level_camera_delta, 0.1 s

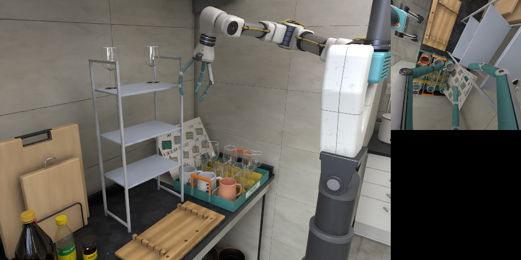R -7 216 1143, -24 95 19, -68 -30 67, 74, tips 0 -44 199, 38 21 199, -38 21 200. Base. Camera 746, 0 31 95, 100 -1 0

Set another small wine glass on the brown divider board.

R449464474509494511501t500500500i500500500m500500500 B500500500
